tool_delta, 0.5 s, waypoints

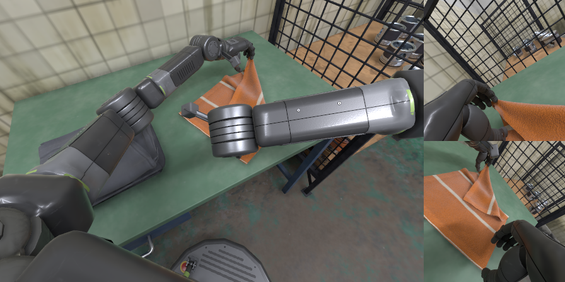R 71 410 271, 2 100 3, 55 -4 83, 48, tips 15 15 124, 21 79 125, 4 79 125, -12 78 122, -27 81 109. L 112 416 660, 34 88 31, -65 47 -60, 48, tips 15 -15 124, 21 -79 125, 4 -78 125, -13 -79 122, -27 -81 109. Base. Head 20 49. Camera 1296, -3 82 57, 100 4 0

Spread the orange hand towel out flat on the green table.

R500500500500500500499t500500500i500500500m500500500r500500500l500500500 L500500500500500500510t500501500i499484501m501495501r500500500l500500500 B500500500 E499499
